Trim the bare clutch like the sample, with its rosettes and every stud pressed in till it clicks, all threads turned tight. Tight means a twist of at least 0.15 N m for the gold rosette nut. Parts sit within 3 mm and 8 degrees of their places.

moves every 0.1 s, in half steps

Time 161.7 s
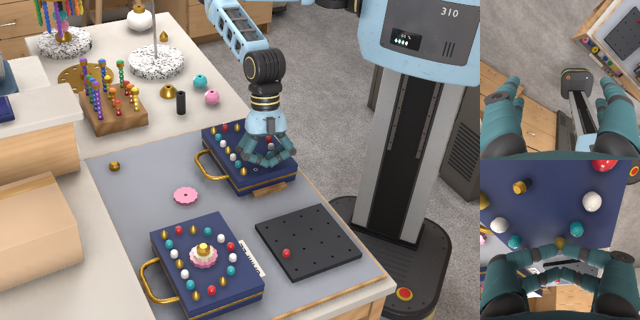C540 R519713501507594467598500520004t519490609i519510609m481506608r481495608e489648590 L621644449500600500409500543112t519566631i519434631m481434631r481566631e683604491

R502500501t500509493i500486488
R502518501
R502536501
R501540503t500511491i500483485m500485486r500515486
Rt500513490i500481484m500483484r500517483
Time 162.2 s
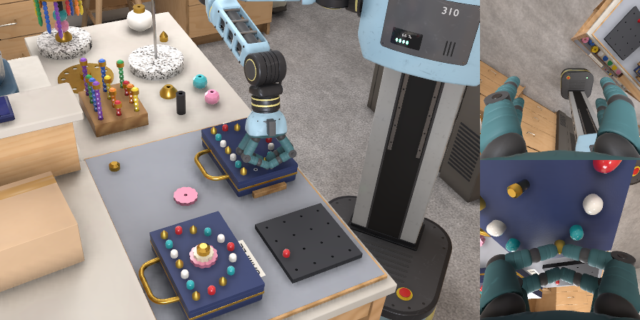C540 R519715501506594466598501520004t519490607i519510607m481505608r481495608e489649589 L621644449500600500409500543112t519566631i519434631m481434631r481566631e683604491

R501528503t500515489i500479482m500481480r500519480
Rt500516487i500478479m500480477r500520477
Rt500517486i500477478m500479476r500521475
hold
R501518503t500509494i500487490m500488489r500513489
R501504503t500500501i500500501m500501500r500499500
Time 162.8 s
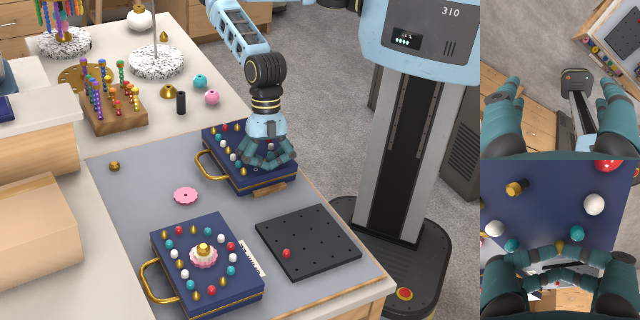C540 R520715501506594468598501521004t519490606i519510606m481505607r481496608e489649589 L621644449500600500409500543112t519566631i519434631m481434631r481566631e683604491

R502484501t500498500i500502500m500502500r500498500
R501462498t500496501i500504501m500504500r500496500e499484506 Le502500501
R507448474496496498500t500490502i500510502m500511500r500488500
R514448438497488501500t500493502i500508502m500511500r500488500
R522462401498480499500i500505502m500509501
